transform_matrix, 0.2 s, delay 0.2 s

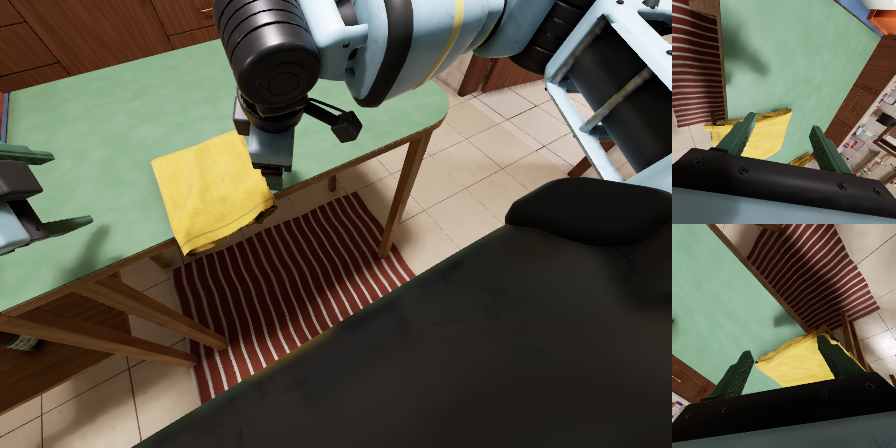R 517 -116 90, 40 -4 -92, -79 50 -36, 89. L 555 153 127, 64 -21 -74, 76 0 65, 74. Base. Head -30 58. Camera 199 -35 393, 46 -27 -85, -50 -87 0
right matrix: -0.471 -0.787 0.397 0.517 -0.866 0.498 -0.039 -0.116 -0.167 -0.363 -0.917 0.090; gripper: 0.089
left matrix: 0.131 0.760 0.637 0.555 0.979 0.004 -0.205 0.153 -0.158 0.650 -0.743 0.127; gripper: 0.074
base: 0.000 0.000 0.000
head: -0.524 1.011

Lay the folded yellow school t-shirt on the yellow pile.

right matrix: -0.254 -0.791 0.556 0.506 -0.950 0.312 0.009 -0.118 -0.180 -0.526 -0.831 0.083
left matrix: 0.149 0.666 0.731 0.540 0.980 0.001 -0.201 0.124 -0.135 0.746 -0.652 0.107
head: -0.521 1.011
